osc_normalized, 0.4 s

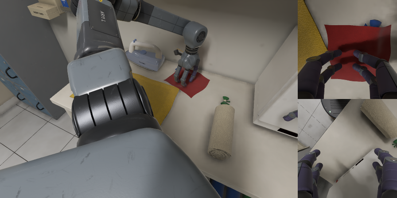R 608 105 198, 0 0 -100, 0 100 0, 151, tips 22 -87 176, 22 87 176, -22 87 176, -22 -87 176. L 471 619 28, 0 0 -100, 90 43 0, 32, tips 22 26 176, 22 -25 176, -22 -25 176, -22 25 176. Head 71 49. Camera 75 74 602, 21 62 -75, 95 -32 0

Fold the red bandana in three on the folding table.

[0.000, 0.000, 0.000, 0.000, 0.000, 0.000, -1.00, 0.000, 0.000, 0.000, 0.000, 0.000, 0.000, 0.000, 0.000, 0.000, 0.000, 0.000, 0.000, -0.002, -0.001, -0.092, 0.000, 0.000, 0.000, 0.58, 0.000, 0.000, 0.000, 0.000, 0.000, 0.000, 0.000, 0.000, 0.000, 0.000, 0.000, 0.000, 0.000, 0.000]
